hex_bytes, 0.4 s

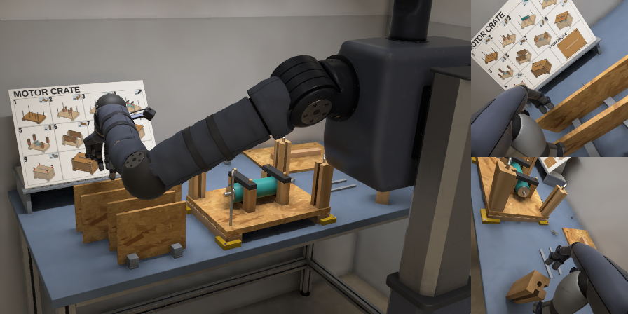R 522 569 1613, 0 100 0, -95 0 31, 62, tips 15 8 125, 24 85 125, 6 85 125, -10 40 66, -21 39 60. L -314 537 1308, 1 100 -1, 48 -1 -88, 58, tips 15 -10 125, 24 -83 126, 6 -83 125, -10 -40 66, -21 -39 60. Base. Camera 737, 2 35 94, 100 -4 0

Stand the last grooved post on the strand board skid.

7FF8009B67FF8027E459080080080080080080080080080080080080080080080080080080080080080065E800800800800800800800800800800800800800800800800800800
